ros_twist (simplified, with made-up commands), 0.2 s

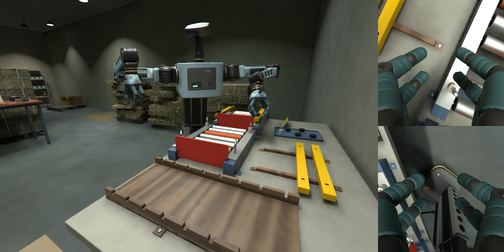R 332 -419 261, 0 0 -100, -78 -63 0, 39, tips 19 -28 131, 19 28 131, -19 28 131, -19 -28 131. L 437 232 171, 52 -16 -84, -30 -95 0, 35, tips 19 26 132, 19 -25 131, -19 -25 132, -19 25 131. Base. Camera 1243 -313 379, -94 18 -28, 20 98 -3

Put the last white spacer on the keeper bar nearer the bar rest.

right_twist: {linear: {x: -0.001, y: 0.002, z: 0.001}, angular: {x: 0.00, y: 0.00, z: 0.00}}
right_gripper: {position: 0.039}
right_thumb: {thumb_x: 0.000, thumb_y: 0.000, thumb_z: 0.000}
right_index: {index_x: 0.000, index_y: 0.000, index_z: 0.000}
right_middle: {middle_x: 0.000, middle_y: 0.000, middle_z: 0.000}
right_ring: {ring_x: 0.000, ring_y: 0.000, ring_z: 0.000}
left_twist: {linear: {x: -0.071, y: 0.226, z: 0.000}, angular: {x: 0.04, y: 0.04, z: -0.03}}
left_gripper: {position: 0.035}
left_thumb: {thumb_x: 0.000, thumb_y: 0.000, thumb_z: 0.000}
left_index: {index_x: 0.000, index_y: 0.000, index_z: 0.000}
left_middle: {middle_x: 0.000, middle_y: 0.000, middle_z: 0.000}
left_ring: {ring_x: 0.000, ring_y: 0.000, ring_z: 0.000}
cmd_vel: {linear: {x: 0.000, y: 0.000}, angular: {z: 0.00}}
